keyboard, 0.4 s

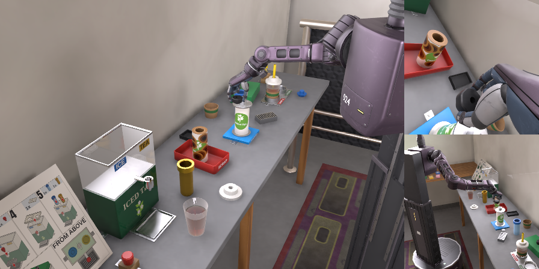R 127 649 1352, 1 100 0, -100 1 6, 21, tips 13 16 104, 13 62 105, 5 38 52, -8 35 47, -18 35 43. Base. Camera 845, -1 51 86, 100 2 0

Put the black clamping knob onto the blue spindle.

> d21 r7 w44 q8 x16
